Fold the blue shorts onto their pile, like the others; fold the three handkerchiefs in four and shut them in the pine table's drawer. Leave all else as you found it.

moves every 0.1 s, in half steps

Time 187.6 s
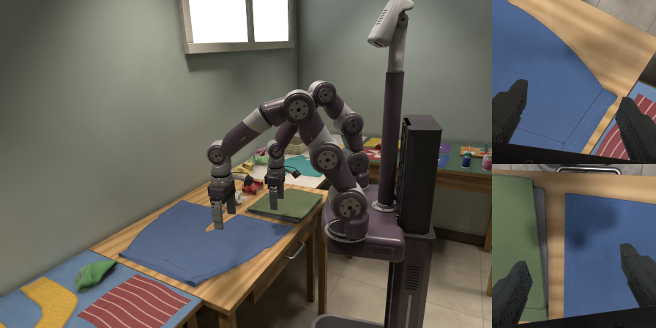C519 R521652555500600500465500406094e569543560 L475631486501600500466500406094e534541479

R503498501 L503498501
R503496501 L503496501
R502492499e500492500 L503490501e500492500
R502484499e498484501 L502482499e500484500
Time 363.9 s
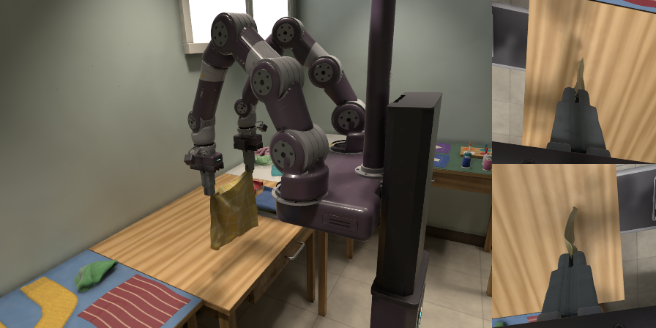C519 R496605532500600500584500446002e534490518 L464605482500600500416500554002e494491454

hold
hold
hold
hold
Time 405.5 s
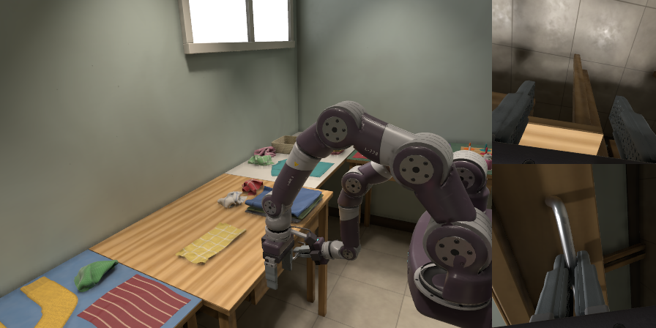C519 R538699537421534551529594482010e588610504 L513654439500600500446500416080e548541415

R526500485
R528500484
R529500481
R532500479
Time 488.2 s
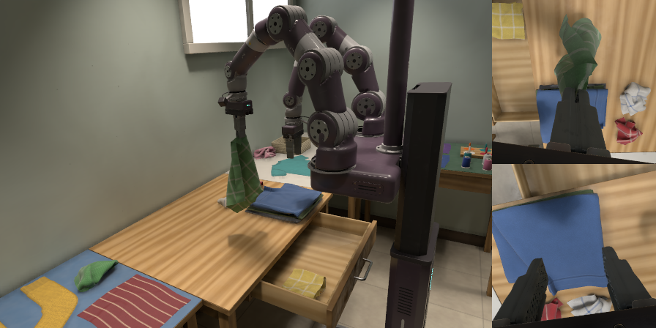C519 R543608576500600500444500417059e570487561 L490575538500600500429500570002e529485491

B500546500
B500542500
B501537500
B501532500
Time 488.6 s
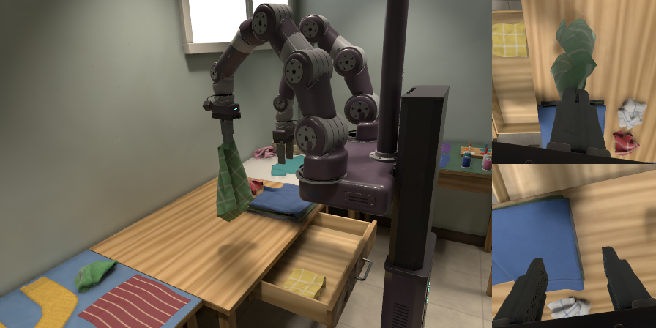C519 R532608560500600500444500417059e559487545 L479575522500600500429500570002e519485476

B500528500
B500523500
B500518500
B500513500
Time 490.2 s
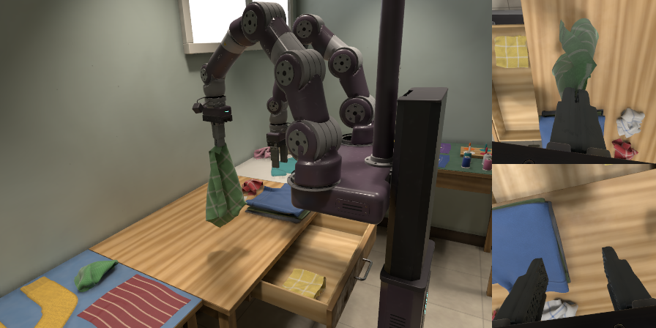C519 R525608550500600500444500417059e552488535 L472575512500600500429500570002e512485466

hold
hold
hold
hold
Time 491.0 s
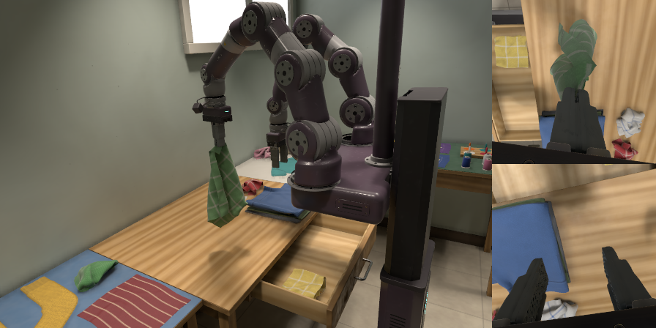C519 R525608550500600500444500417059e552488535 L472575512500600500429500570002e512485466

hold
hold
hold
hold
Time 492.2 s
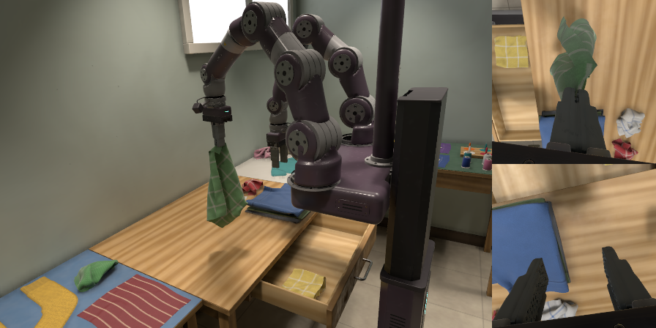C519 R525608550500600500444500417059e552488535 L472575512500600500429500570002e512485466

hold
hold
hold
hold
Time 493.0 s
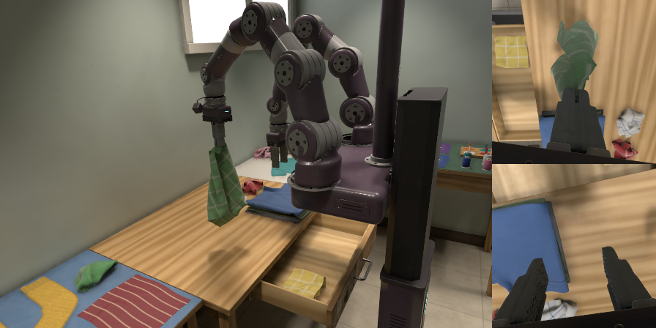C519 R525608550500600500444500417059e552488535 L472575512500600500429500570002e512485466

hold
hold
hold
hold
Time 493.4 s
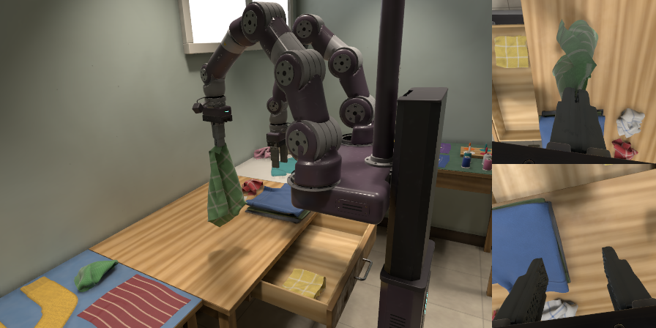C519 R525608550500600500444500417059e552488535 L472575512500600500429500570002e512485466

hold
hold
hold
hold
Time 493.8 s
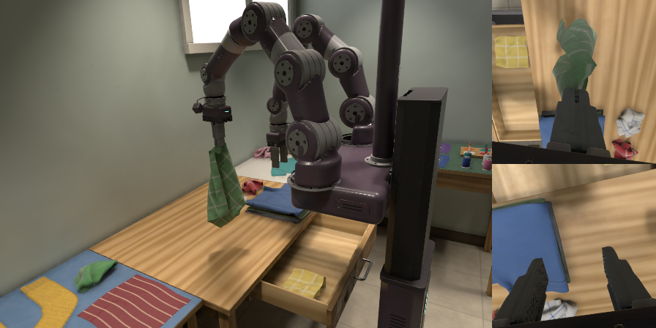C519 R525608550500600500444500417059e552488535 L472575512500600500429500570002e512485466

hold
hold
hold
hold
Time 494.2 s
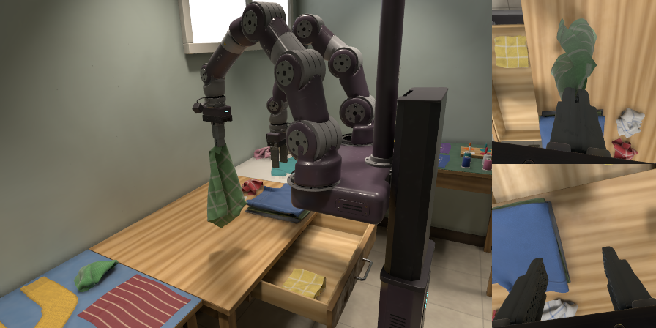C519 R525608550500600500444500417059e552488535 L472575512500600500429500570002e512485466

hold
hold
hold
hold
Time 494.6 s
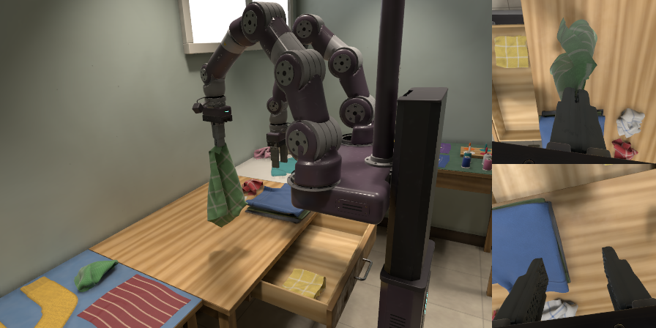C519 R525608550500600500444500417059e552488535 L472575512500600500429500570002e512485466

hold
hold
R496500497499494503500 L501502497500506500500
R490504494497486504500 L498504496500512500500
R485506492495478507500 L496508496500520500500
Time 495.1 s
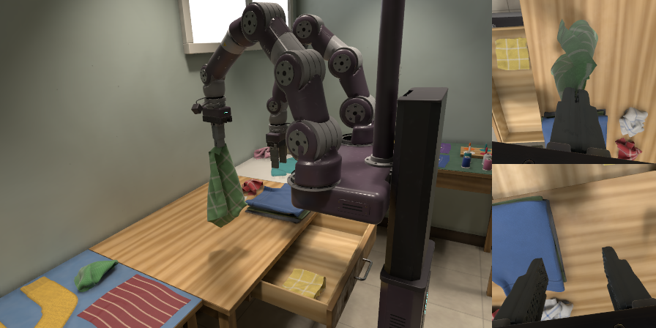C519 R525608550499600499447499415059e552488535 L472575512500600500431500572002e512485466

R479508490494472510500 L495510494500526500500
R479510488492470511500 L495510494501528502500
R479510486492470511497 L495510494501526502500
R479508486492470511500 L495510494500526500500
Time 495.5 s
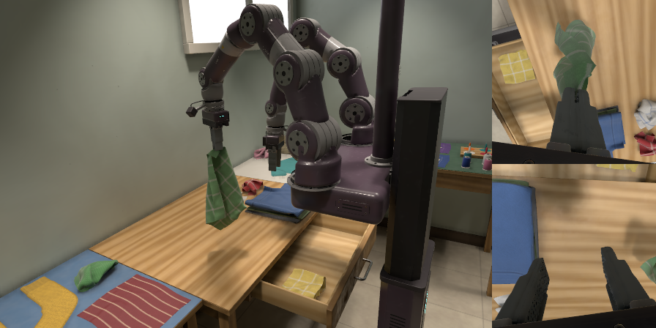C519 R519611548493599492469490405056e550490537 L470578511500600500448500585002e510486466

R478508487492470511500 L495510494500528500500
R478510487492470511500 L495510494501528502500
R478510487492470511500 L495510494501528502500
R479508486492468511500 L496510493500528500500
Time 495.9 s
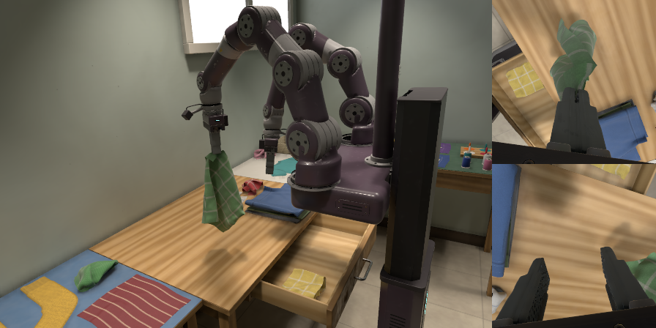C519 R514613545488598484492483402056e548494538 L469581510500600500467500594002e509487467

R479508486493468513497 L497508495500526500500
R479510486493470513500 L496508496500526500500
R479510486492470511500 L496508496499528503500
R479510486492470511500 L496508496501528502500
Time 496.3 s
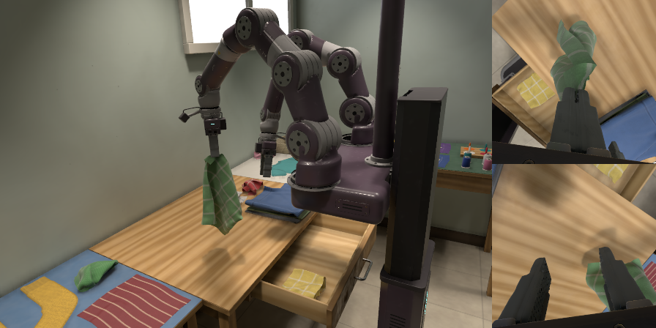C519 R510615542485596476514479403053e546499540 L468583509500600500484500599002e508488467

R479510484492470511500 L496506496500528500500
R479510484492470511500 L497506495500526500500
R480510483492470511497 L497508495500526500500
R480510483492470511500 L497508495500528500500
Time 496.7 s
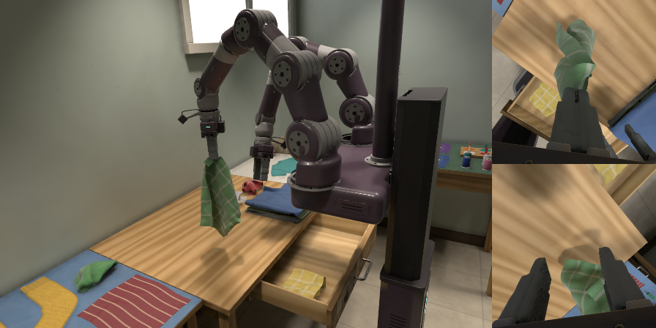C519 R504618539485593466541474412052e542504542 L466585509500600500508500600002e507489468

R481512485492470511500 L496506496500526500500
R481512485494474514500 L496504496501522502500
R479510484494476519500 L498504496501518502500
R478510482493476521500 L500504496500514500500
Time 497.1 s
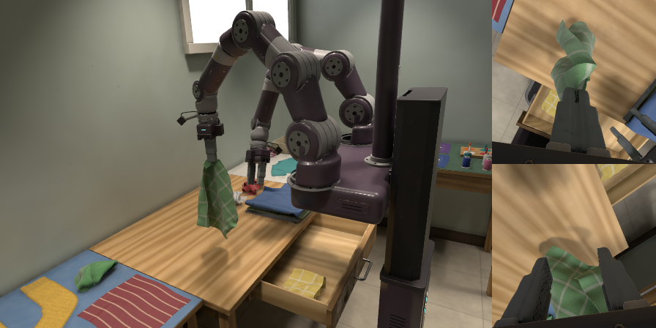C519 R500621536484590459559475423050e539509543 L465586508500600500524500597002e506489468

R478512482491476522500 L497506495500512500500
R478510482490476521500 L498506496500512500500
R478510482490476521497 L498504496500510500500
R478512482491478522500 L498504496500510500500
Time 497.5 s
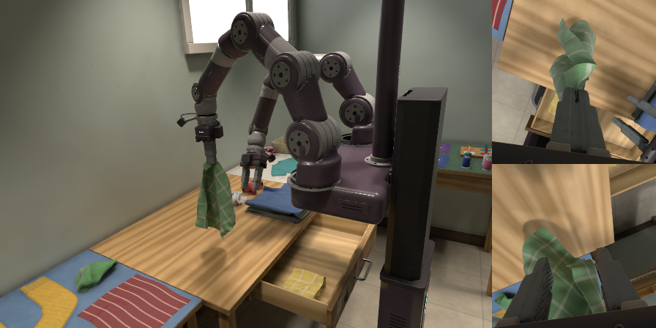C519 R494624532479583448577482440047e536516544 L464588508500600500533500594002e505490468

R478512482491478522500 L498504496500512500500
R479510481493476521500 L498504496500512500500
R479512481493478521500 L498502496500512500500
R481510480492480520500 L498502496501510502500
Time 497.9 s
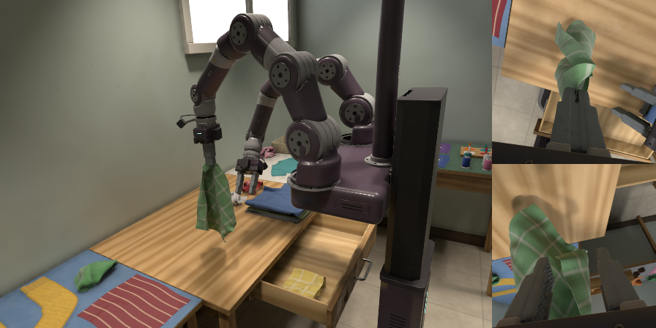C519 R489627528476576439589492455047e533523546 L464589507500600500542500591002e504491468

R485508483493482517500 L499502498501508502500
R489506487496486513500 L501500497500506500500
R494504492496492509500 L501500497500506500500
R497502495497496504500
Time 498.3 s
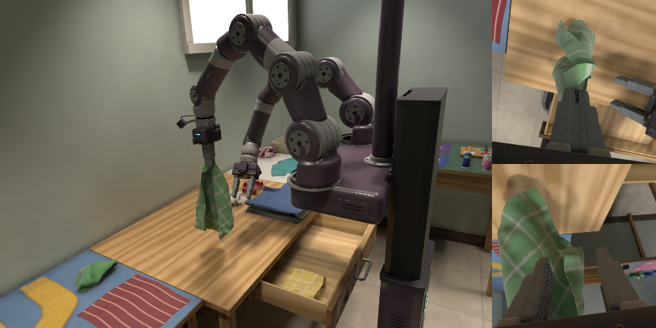C519 R486629525476571434594499466047e531528546 L463590507500600500547500588002e504491468

hold
hold
hold
hold
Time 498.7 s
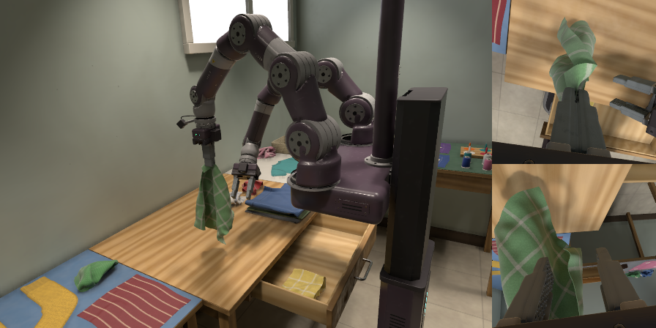C519 R486629525476571433594500466047e531529546 L463590507500600500547500588002e504491468

hold
hold
hold
hold
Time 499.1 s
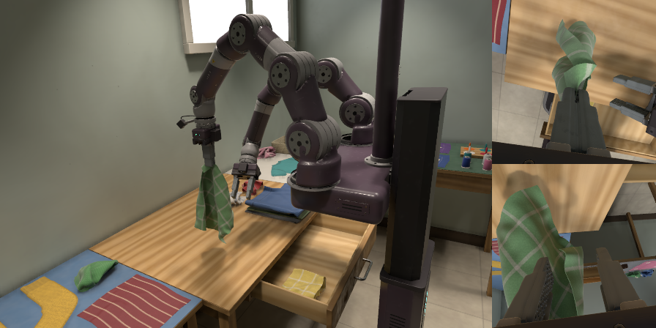C519 R486629525476571433594500466047e531529546 L463590507500600500547500588002e504491468

hold
hold
hold
hold
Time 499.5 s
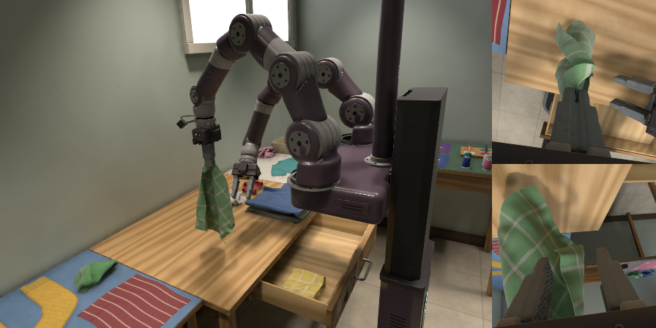C519 R486629525476571433594500466047e531529546 L463590507500600500547500588002e504491468

hold
hold
hold
hold
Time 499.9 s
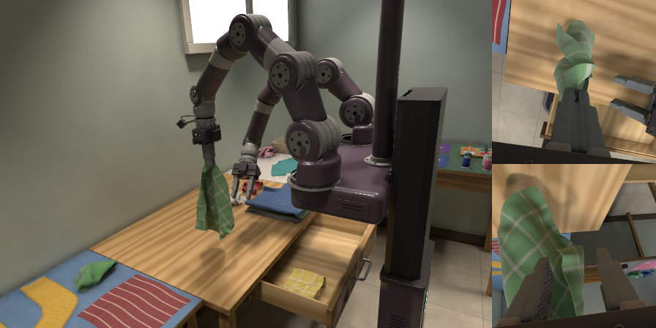C519 R486629525476571433594500466047e531529546 L463590507500600500547500588002e504491468

hold
hold
hold
hold
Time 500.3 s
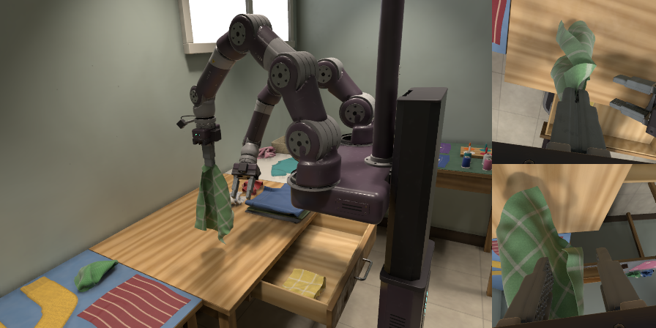C519 R486629525476571433594500466047e531529546 L463590507500600500547500588002e504491468

hold
hold
hold
hold
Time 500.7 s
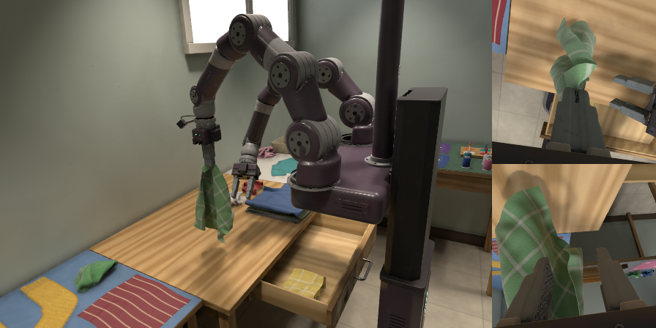C519 R486629525476571433594500466047e531529546 L463590507500600500547500588002e504491468

hold
hold
hold
hold
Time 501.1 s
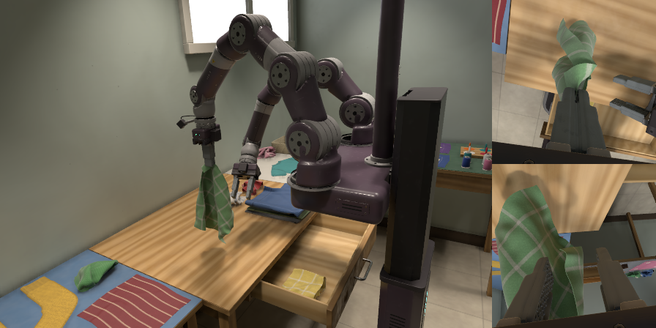C519 R486629525476571433594500466047e531529546 L463590507500600500547500588002e504491468

hold
R496502493
R493504486501500502497
R488508477
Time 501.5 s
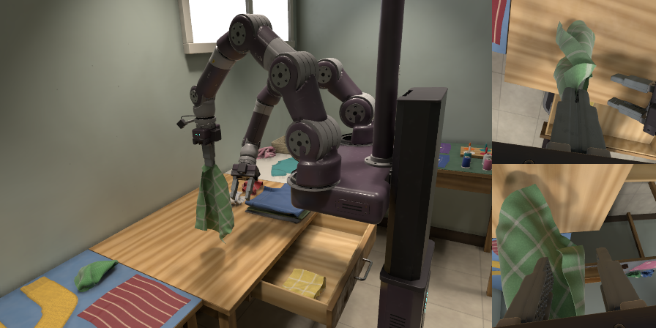C519 R485630524476571433594500466044e530529545 L463590507500600500547500588002e504491468

R486512471
R484514468
R483514470
R485514470
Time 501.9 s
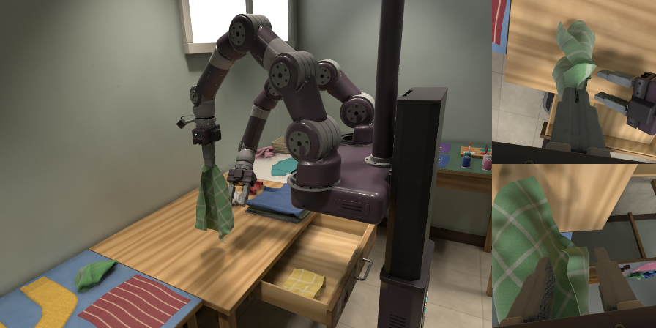C519 R481633517476571433594500466044e527532541 L463590507500600500547500588002e504491468

R485514470500500500497
R486512471
R487510478
R491506482
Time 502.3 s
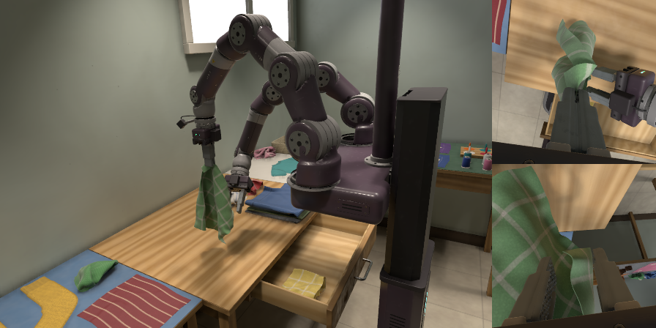C519 R477636511476571433594500466041e525536538 L463590507500600500547500588002e504491468

R496504487
hold
hold
hold
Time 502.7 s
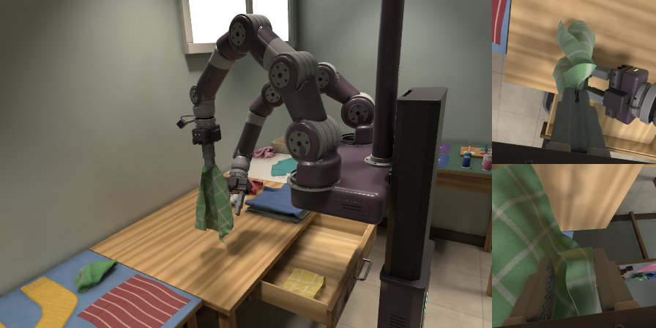C519 R476637510476571433594500466041e524537537 L463590507500600500547500588002e504491468

hold
hold
hold
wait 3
R502498499500500500460
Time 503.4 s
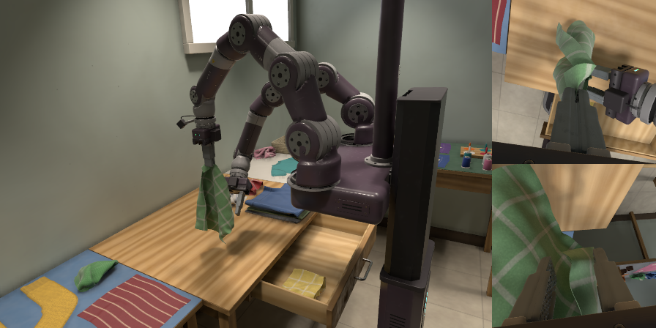C519 R476637510476571433594500466041e524537537 L463590507500600500547500588002e504491468

hold
hold
hold
hold
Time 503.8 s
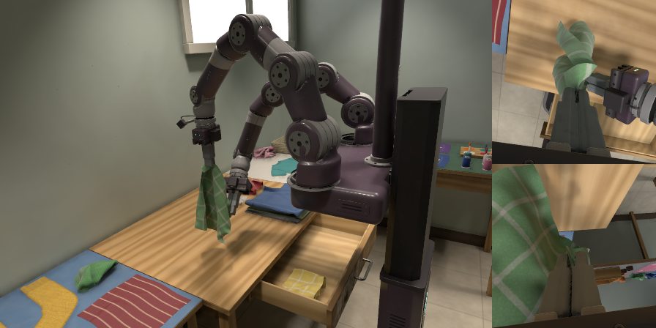C519 R476637510476571433594500466006e524537537 L463590507500600500547500588002e504491468

hold
hold
hold
hold
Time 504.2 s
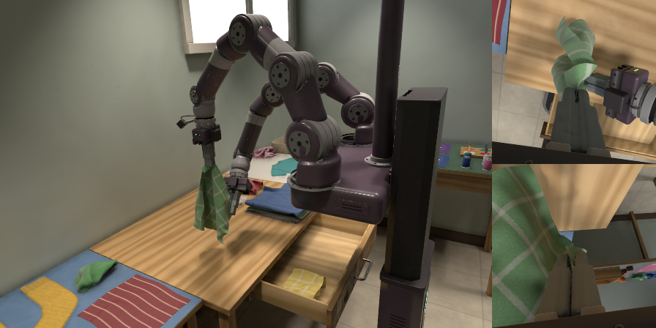C519 R476637510476571433594500466006e524537537 L463590507500600500547500588002e504491468

hold
hold
hold
hold
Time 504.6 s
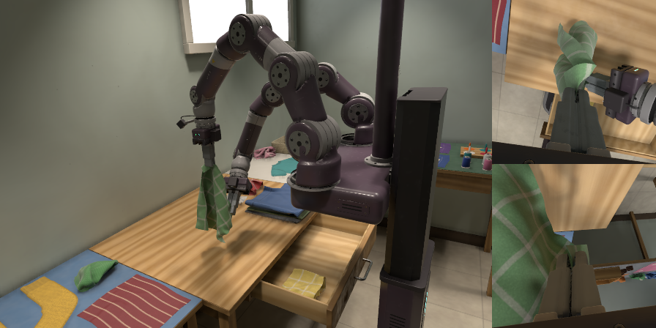C519 R476637510476571433594500466006e524537537 L463590507500600500547500588002e504491468

hold
hold
hold
hold
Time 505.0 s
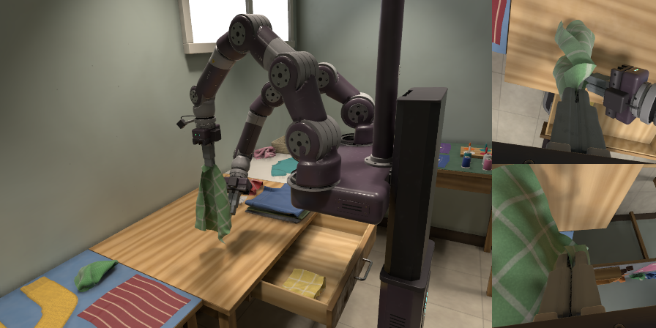C519 R476637510476571433594500466006e524537537 L463590507500600500547500588002e504491468

hold
hold
R505494506502502499500 L503498496500494500500
R512488514506502499500 L500498491500486500500
